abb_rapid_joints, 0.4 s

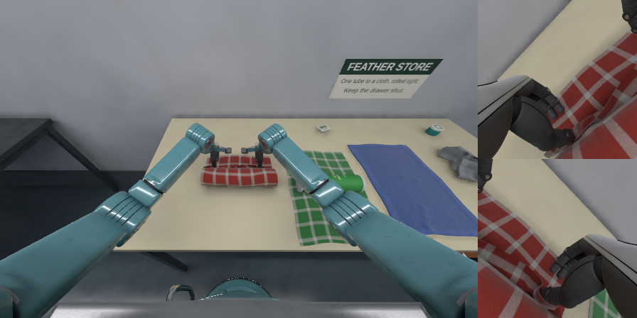R joints 49 6 -41 72 14 -79 37, 589 -87 840, -14 0 -99, 99 0 -14, 27, tips 15 26 125, 21 68 126, 4 68 125. L joints 49 9 -40 74 16 -80 35, 588 104 840, -15 0 -99, -99 0 15, 29, tips 15 -25 124, 21 -69 125, 4 -69 125. Torso joints 319. Base. Head 0 49. Camera 142 0 1372, 66 0 -75, 0 -100 0
T_ROB_R: MoveAbsJ [49.3,6.4,-40.7,72.5,13.7,-79.3,36.8], vmax, fine, tool0;
T_ROB_R: g_MoveTo 26.7;
T_ROB_R: Set_thumb [14.9,26.0,124.7];
T_ROB_R: Set_index [21.1,67.5,125.6];
T_ROB_R: Set_middle [3.8,67.8,125.4];
T_ROB_L: MoveAbsJ [48.8,8.7,-39.9,74.0,15.5,-79.6,35.4], vmax, fine, tool0;
T_ROB_L: g_MoveTo 28.8;
T_ROB_L: Set_thumb [15.1,-24.9,124.0];
T_ROB_L: Set_index [21.1,-68.7,125.0];
T_ROB_L: Set_middle [4.2,-68.6,125.1];
Set_torso [319.2];
Set_base [0.0,0.0,0.0];
Set_head [0.1,48.8];

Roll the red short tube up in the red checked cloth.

T_ROB_R: MoveAbsJ [50.0,6.2,-40.5,72.0,14.0,-79.5,36.4], vmax, fine, tool0;
T_ROB_R: g_MoveTo 32.8;
T_ROB_R: Set_thumb [14.9,22.7,124.7];
T_ROB_R: Set_index [21.1,70.8,125.6];
T_ROB_R: Set_middle [3.7,70.7,125.4];
T_ROB_L: MoveAbsJ [49.6,8.4,-39.7,73.4,15.7,-79.8,35.0], vmax, fine, tool0;
T_ROB_L: g_MoveTo 34.2;
T_ROB_L: Set_thumb [15.1,-22.9,124.0];
T_ROB_L: Set_index [21.2,-71.7,125.0];
T_ROB_L: Set_middle [4.3,-70.8,125.1];
